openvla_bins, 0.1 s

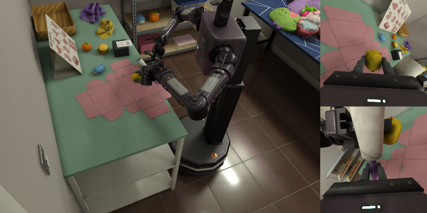R -47 -172 1588, -17 92 -36, -75 11 65, 20. L -139 -177 1541, -68 -1 73, 8 -99 6, 47. Base. Camera 2015, 4 -66 -75

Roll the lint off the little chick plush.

129 128 127 128 128 128 1 128 128 128 155 128 98 108 128 128 128
